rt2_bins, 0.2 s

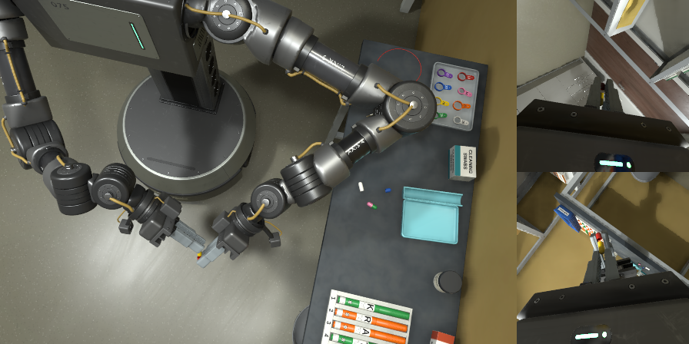R 498 283 113, 31 84 -45, -68 -14 -72, 9. L 523 301 87, 68 -55 -48, 63 11 77, 9. Camera 568 431 1085, -25 -6 -97, -23 97 0

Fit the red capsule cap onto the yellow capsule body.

0 128 128 128 128 128 128 240 129 128 128 132 111 127 239
